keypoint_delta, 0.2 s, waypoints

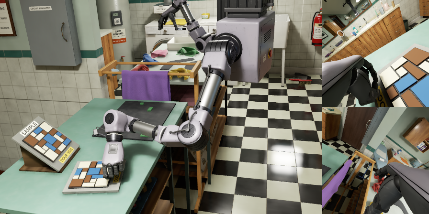R 19 381 2144, 0 100 0, -88 0 48, 96, tips 15 -12 123, 26 105 124, 5 106 125, -16 106 122, -40 102 103. L -243 746 1103, -1 100 0, 8 1 100, 0, tips 15 -40 108, 21 -50 109, 5 -44 68, -12 -42 60, -27 -38 55. Base. Camera 783, -3 39 92, 100 7 0

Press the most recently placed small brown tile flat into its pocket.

Rt500500500i500500500 L503494500500500500500500500t501498499i500501499m500500500r500500500l500500500
